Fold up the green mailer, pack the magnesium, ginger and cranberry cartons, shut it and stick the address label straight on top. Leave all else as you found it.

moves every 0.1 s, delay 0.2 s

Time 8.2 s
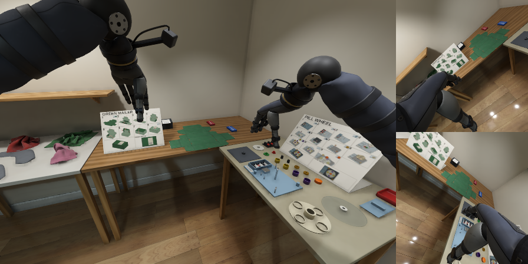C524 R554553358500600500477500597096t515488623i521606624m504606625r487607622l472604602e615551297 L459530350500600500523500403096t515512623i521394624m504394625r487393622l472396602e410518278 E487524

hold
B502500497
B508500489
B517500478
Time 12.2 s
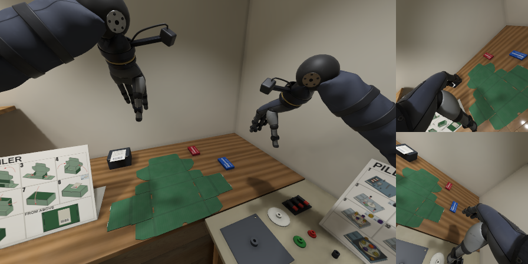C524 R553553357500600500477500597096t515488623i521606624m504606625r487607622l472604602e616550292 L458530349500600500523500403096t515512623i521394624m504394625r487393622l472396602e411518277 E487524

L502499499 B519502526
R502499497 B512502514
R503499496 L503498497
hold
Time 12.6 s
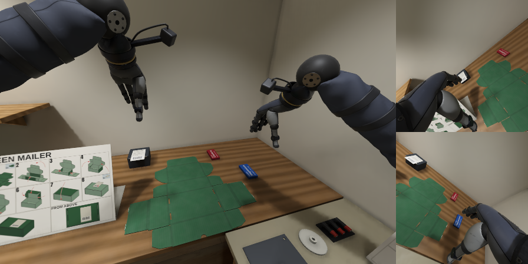C524 R554553358500600500477501597096t515488623i521606624m504606625r487607622l472604602e615550295 L459530350500600500523500403096t515512623i521394624m504394625r487393622l472396602e410518277 E487524

hold
hold
hold
R499500501
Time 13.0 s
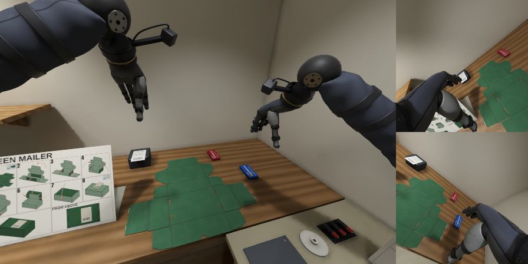C524 R554553357500600500477500597096t515488623i521606624m504606625r487607622l472604602e614551297 L459529350500600500523500403096t515512623i521394624m504394625r487393622l472396602e409518279 E487524

hold
hold
B500500500 E500503
E502521
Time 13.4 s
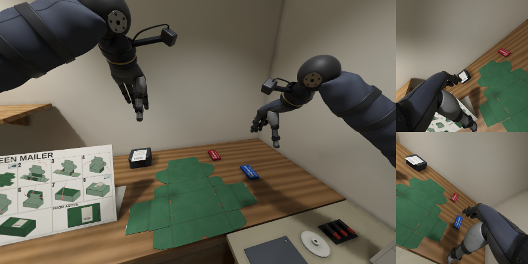C524 R554553357500600500477500597096t515488623i521606624m504606625r487607622l472604602e614551297 L459529350500600500523500403096t515512623i521394624m504394625r487393622l472396602e410518278 E487524

E504550
E507576
E507585
E506570
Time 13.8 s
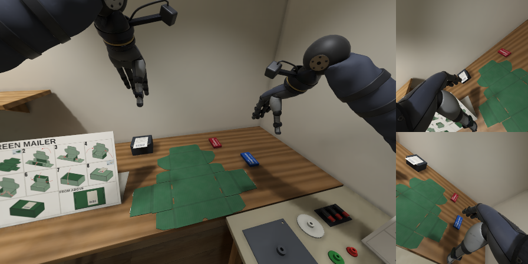C531 R555550357500600500478500598096t515488623i521606624m504606625r487607622l472604602e615548296 L460527350500600500522500402096t515512623i521394624m504394625r487393622l472396602e410515279 E488531

hold
hold
hold
hold
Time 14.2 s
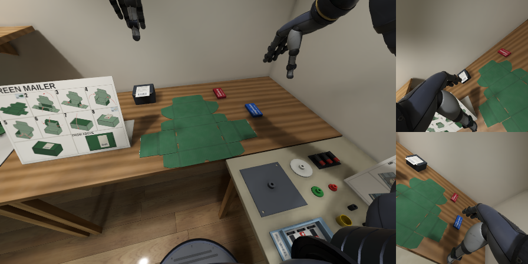C547 R558544358500600500480500598096t515488623i521606624m504606625r487607622l472604602e616541296 L462520353500600500520500402096t515512623i521394624m504394625r487393622l472396602e411508283 E489547

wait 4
Li498500500m500512501r500507501l500501501
Li496500500m500543488r500533498l502518507
Li495500500m501558464r502561474l505549500
Lm502542455r502553453l507562474
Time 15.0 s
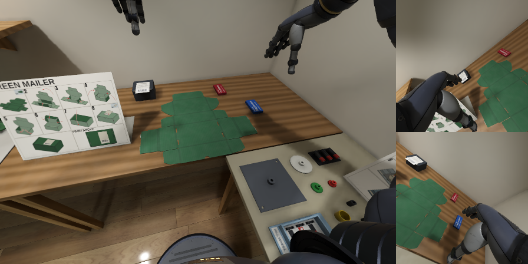C548 R558543358500600500480500598096t515488623i521606624m504606625r487607622l472604602e616541296 L462520353500600500520500402096t515512623i521394624m504397626r488395622l472396602e411508283 E489547

Li498500500m502518467r504528453l505541454
Lm501504486l503514460
Lm500502493l500500481
Lr500500495l501499494
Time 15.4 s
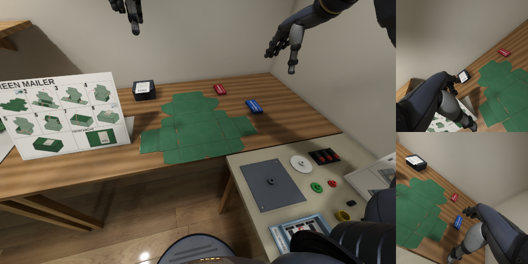C548 R558543358500600500480500598096t515488623i521606624m504606625r487607622l472604602e616541296 L462520353500600500520500402072t515512623i516396624m506455582r490459578l478461580e411508283 E489547

Rm500499500 Lm500500497r500500498l501500498
Ri498500500m500488501r500494501l500499500 Lr500500498
Ri496500500m500457488r500467498l502482507 Lr500500498
Ri495500500m501443464r502439474l505451500
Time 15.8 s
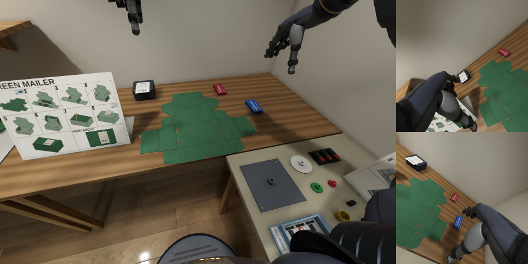C548 R558543358500600500480500598096t515488623i521606624m504606625r487607622l472604602e617541296 L462520353500600500520500402072t515512623i515394624m506457575r490460568l479461560e411508283 E489547

Rm502458455r502446453l507438474
Ri498500500m502482467r504472453l505458452
Rm501496486r502494474l503486462
Rm500498493r500499492l500500484
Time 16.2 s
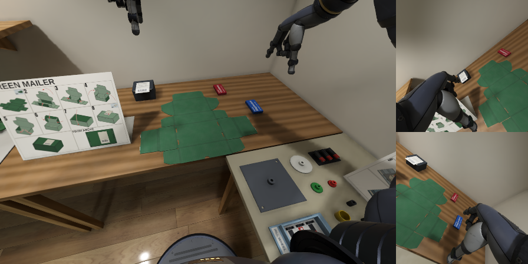C548 R558543358500600500480500598073t515488623i516604624m505548592r489546596l476553601e616541296 L462520353500600500520500402072t515512623i515394624m506456575r490460566l479461560e411508283 E489547

Rm500499495r500500494l501501494
R498505499500495500500t500507501i500493501 L504505501500505500500t500493502i500507502
R494515496501484501500t500512501i500489501 L513517504500517501500t500488502i500511502
R491524494502475502500t500513501i500487501 L520527506501526501500t500489501i500512501
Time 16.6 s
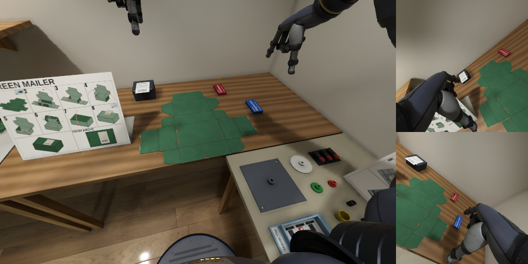C548 R558543358500600500480500598072t515488623i515606624m506544575r490540569l478538562e617541296 L462520353500600500520500402072t515512623i515394624m506456575r490460566l479461560e411508283 E489547

R490529494502473502500t500511497i500486491 L522531507501528501500t500490499i500511495
R489531493502473502500t500511491i500486486 L522532506501528501500t500492494i500510490
R489533493502472502500t500512485i500492488 L522533506501528501500t500490488i500511484
R490536493501472502500t501513495i500496502m500500499r500500499 L521535506501528501500t500490485i499504492e498525511
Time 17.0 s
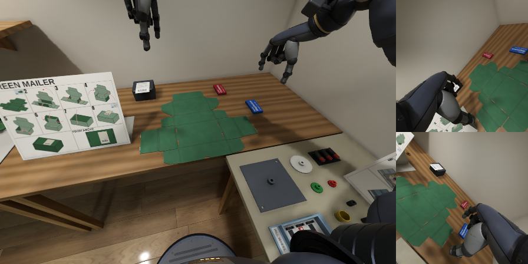C548 R554553356498600502450497587048t515503624i515588624m506543574r490540566l479539559e621547292 L470530356498600501487501401051t515499625i515410625m506456575r490460566l479461560e408516287 E489547

R490541493501473502500t500500497i500500497m500501500r500501500 L522539506501528501500t500495491i500503494e500527511
R490547494502474502500t500502497i500497498 L522543506501528501500t499498498i500502498e502531512
R491552495502476501500t501513493i502486494m500500498r500500498l500500498 L522546506500529501500t500496501i501506497m500500498r500500498l500500499e506534513
R493555496501480501500t499498497i500501497m500499500r500499500l500500501 L520549507501528501500t500499499i500501500m500500499r500499500l500499500e509534513
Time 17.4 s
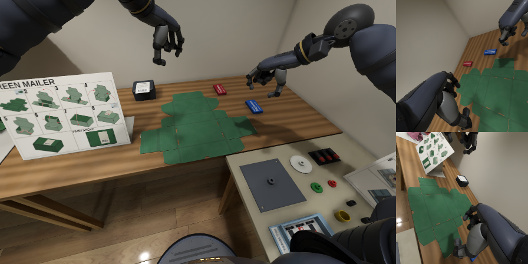C548 R549569353495600502419494559030t516516615i515579615m506544574r490540566l479539559e624553288 L479546358497600503447501415034t516487610i515419611m506456575r490460566l479461560e408528292 E489547

R495557497501485501500t500501501i500499499r500499500l500501500 L519553506501525501500t500495498i500503500m500500499r500500499l500500499e508536510
R497557498501491501500t500493499i499508499r500500501l500500501 L517556505501522501500t500493497i500505499m500500497r500500497l500500497e511536510
R499557498 L514557504501519500500t501502498i500497499m500500501r500500501l500500501e510534508
R500546499500499500500t500497498m500501501 L511557503500515500500t500504499
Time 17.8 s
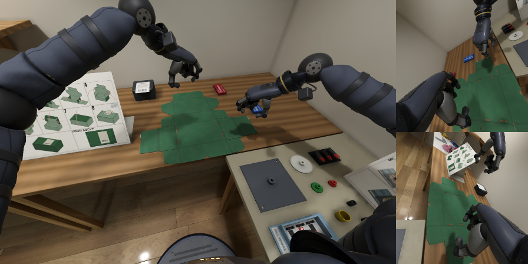C548 R546593351492600502406492532026t515518610i516575610m506543574r490540565l479539559e625559286 L489567361497600505417500444030t515484610i516423609m506456573r490460566l479461559e411542298 E489547

R500522499 L508558502500511500500t500505500r500500502l500500502
R499505499 L504559501501506500500
L501558500501502500500
L500546499500501500500
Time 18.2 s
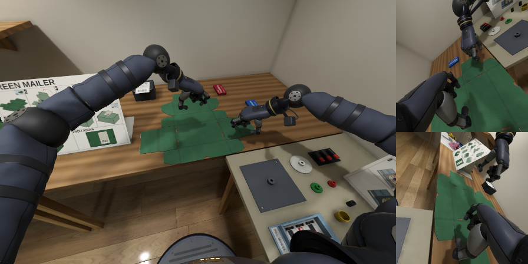C548 R546612351492600502405491529031t516515608i516579609m506544575r490540566l479539559e624563286 L494593363498600506406500465032t515485608i516421608m506456574r490460566l478461560e415558300 E489547

L500524500
hold
hold
hold
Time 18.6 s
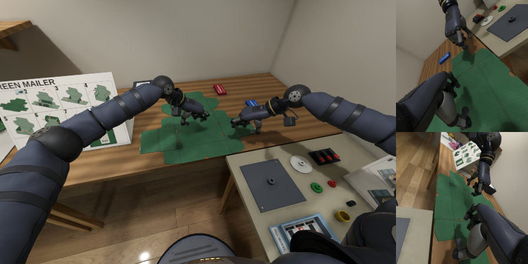C548 R546612351492600502405491529032t516515608i516579609m506544575r490540566l479539559e625563285 L494612363498600506405500467032t516485608i516420608m506456574r490460566l478461560e416569299 E489547

R500500500
hold
L499499500
hold
L500499500
hold
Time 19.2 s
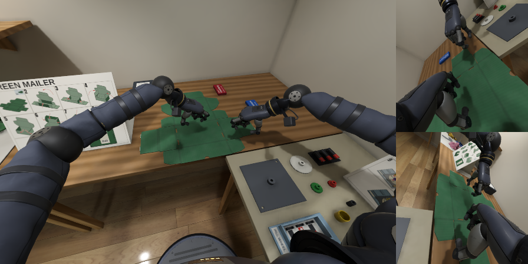C548 R546612351492600502405491529032t516515608i516579609m506544575r490540566l479539559e625563286 L494612363498600506406500467032t516485608i516420608m506456574r490460566l478461560e416569299 E489547

hold
R500521500 L500524501e501508499
R500540500500501500500 L500547501500501500500
R500539500 L500547501
R500527501 L500533500
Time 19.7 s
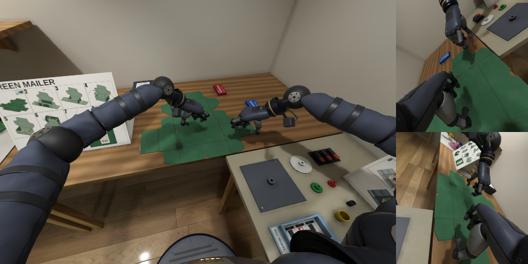C548 R546615351492600502405491529032t516515608i516579609m506544575r490540566l479539559e624564286 L494615364498600507406500467032t516485608i516420608m506456574r490460566l478461560e416570299 E489547

R500514499e500500500 L500522499
R500504499 L500516499
L499514500i500500501
L500514500
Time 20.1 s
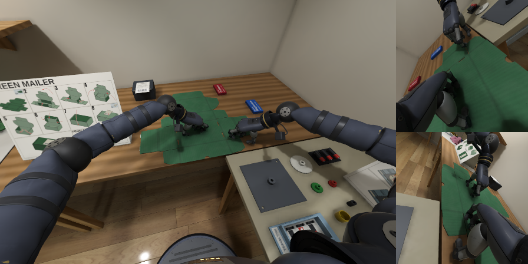C548 R546627351492600502405491529032t516515608i516579609m506544575r490540566l479539559e624567286 L494630364498600506405500468032t515485608i516421608m506456574r490460566l478461560e418577297 E489547

Li500501502
hold
hold
hold
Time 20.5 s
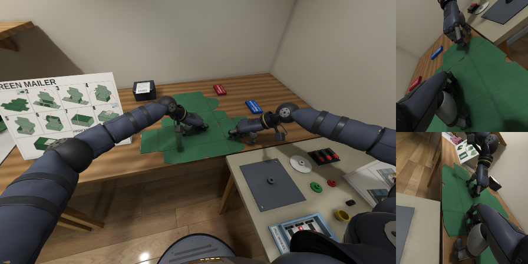C547 R546627351492600503405491529032t516515608i516579609m506544575r490540566l479539559e624567287 L495630365498600508405501468032t515486607i516421608m506456574r490460566l478461560e419578298 E489547

R500501503 Lt501500502
R501502504 Li499500503
R501502504
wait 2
Lt502500502i500498503
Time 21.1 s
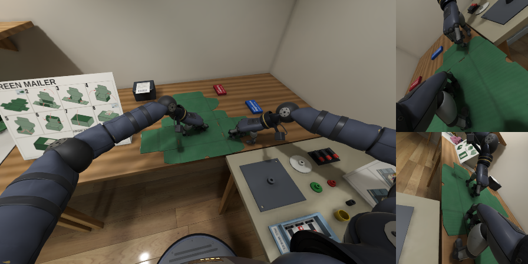C547 R546627352492600503405491530032t516515608i516579609m506544575r490540566l479539559e624567287 L495630365498600508405501468032t515486608i516422608m506456574r490460566l478461560e418578298 E489547

R500503502 Li499498503
R500508501
R500510501 Li499497502
R499508501
R497505501 Lt502499502i499496502
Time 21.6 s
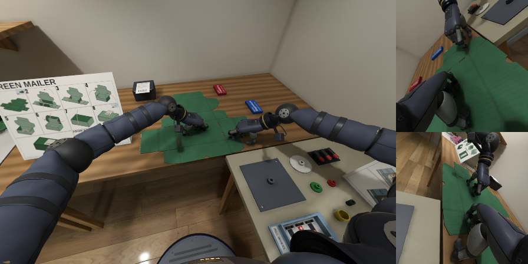C547 R546629352492600503405491529032t516515608i516579609m506544575r490540566l479539559e623567288 L495630365499600508405501468032t515486608i516422609m506456574r490460566l478461560e418578298 E489547

R495503501
R494503501
R493503500t500499500 Li499496503
R494503500
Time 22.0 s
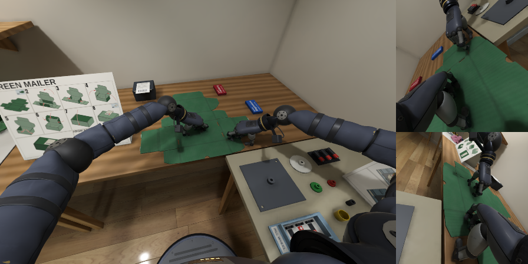C547 R544630351492600503405491529032t515515608i516579609m506544575r490540566l479539559e623568288 L495630365499600508405501468032t515485608i516422609m506456574r490460566l478461560e418578298 E489547

Lt503500503
Li499495503
Rt502501501
hold
R498502502t503501501
R498501502t503501500 Li499494503
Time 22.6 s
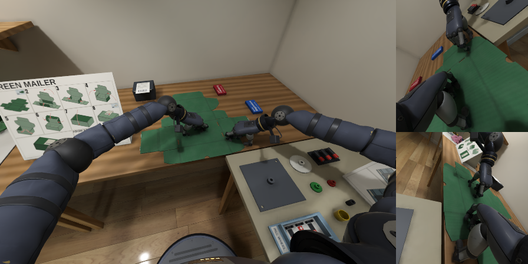C547 R543630351492600503405492529033t514514608i516579609m506544575r490540566l479539559e622569289 L495630365499600508405501468032t515486608i516422609m506456574r490460566l478461560e418578298 E489547

R498498501
R497493501
R496489501t503502499 Li499493503
R494487500
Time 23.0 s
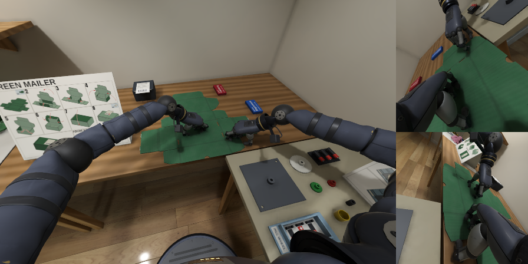C547 R543629351492600503405492529033t515513609i516579609m506544575r490540566l479539559e622568289 L495630365499600508405501468032t515486608i516422609m506456574r490460566l478461560e418578298 E489547

R492486500
R490486499t504503499 Lt503500502
R489488499t504503498
R488490499t504504498 Li498492502
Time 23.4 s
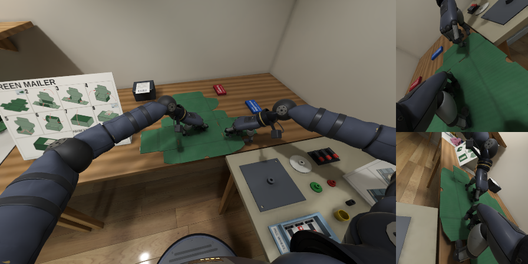C547 R541623351492600503405492529034t514513609i516579609m506544575r490540566l479539559e622567289 L494630365498600508405501468032t515486608i516422609m506456574r490460566l478461560e418578298 E489547

R488492499t504504499
R489495499
R497498501 Lt504500503
R513502504
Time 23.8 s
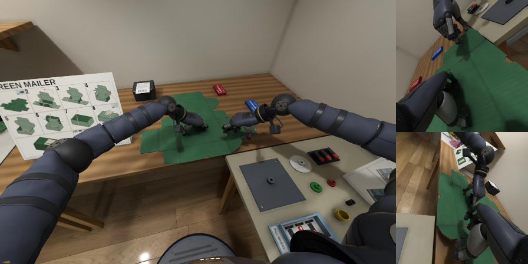C547 R537618350492600503405492529031t516515607i516579609m506544575r490540566l479539559e622566290 L494630365499600508405501468032t515485608i516421609m506456574r490460566l478461560e418578298 E489547

R524510507 Lt504501503
R523525507t499498501 Li499493503
R514535506t498498501
R504531504t497498501 Li499494503
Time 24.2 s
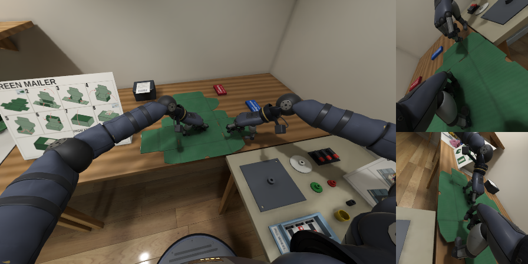C547 R543620351492600503405491529030t518517608i516579609m506544575r490540566l479539559e623566288 L495630365498600508405501468032t516484608i515420608m506456574r490460566l478461560e419578298 E489547

R494520501t498499500e497503504
R485509498 Lt503502502
R482500498
R485495499
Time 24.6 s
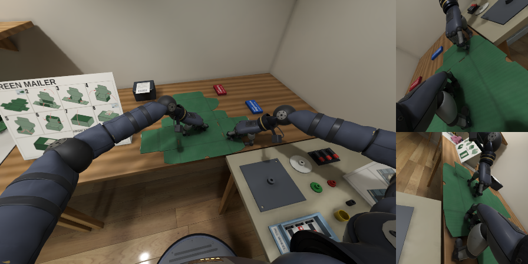C547 R544630351492600503405491530032t515515608i516579609m506544575r490540566l479539559e623568288 L495630365499600508405501468032t516485608i516420609m506456574r490460566l478461560e418578298 E489547

R485488499500500502500t503502499 L499515499
R483477499501500505500t504504499
R480472498502500507500
R476475497502500507500t503505499
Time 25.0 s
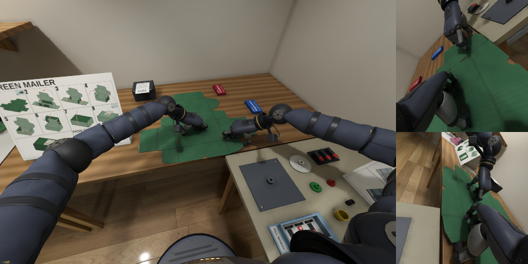C547 R539626350490599503405490529036t514511609i516579609m506544575r490540566l479539559e622568290 L494630365498600508405501468033t515486608i516421609m506456574r490460566l478461560e418578298 E489547

R475481496502500507500 Lt505501502
R471490495502500506500 Lt505501502
R469498495501500505500t500501499
R470507495e489506514
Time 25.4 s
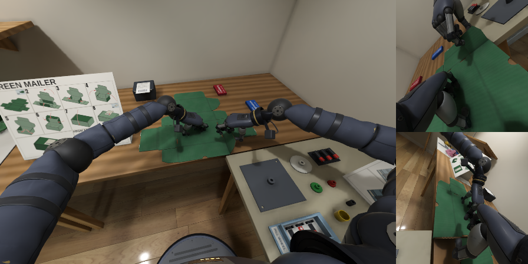C547 R528616348480598507407479529031t517516608i516579609m506544575r490540566l479539559e622567290 L494630365499600508405501468033t515486608i515420609m506456574r490460566l478461560e418578298 E489547

R474515496499500500500e488505515
R479520498499501496500 Li498495503
R485523499498501494500t499500500 Lt506500502i499495503
R491524500497500493500t499499501
